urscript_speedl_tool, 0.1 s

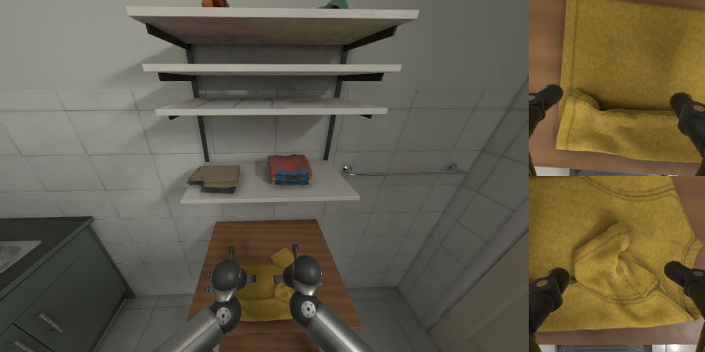R 101 654 394, -4 89 45, 100 1 8, 79, tips 0 -49 145, 23 103 129, 0 48 146, -23 103 129. L -103 654 387, -2 89 46, 100 -1 6, 90, tips 0 55 145, 23 -102 130, 0 -53 147, -23 -103 129. Base. Head -3 29. Camera 1537, 0 48 88, 100 0 0

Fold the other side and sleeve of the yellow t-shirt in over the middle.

speedl(in_tool([0.000, 0.000, 0.000, 0.00, 0.00, 0.00]), a=5) # right
rq_move(95) # right
set_thumb([0.000, 0.000, 0.000]) # right
set_index([0.000, 0.000, 0.000]) # right
set_middle([0.000, 0.000, 0.000]) # right
set_ring([0.000, 0.000, 0.000]) # right
speedl(in_tool([0.000, 0.000, 0.000, 0.00, 0.00, 0.00]), a=5) # left
rq_move(73) # left
set_thumb([0.000, 0.000, 0.000]) # left
set_index([0.000, 0.000, 0.000]) # left
set_middle([0.000, 0.000, 0.000]) # left
set_ring([0.000, 0.000, 0.000]) # left
set_base([0.215, -0.018, -0.02])
set_head([0.00, 0.00])
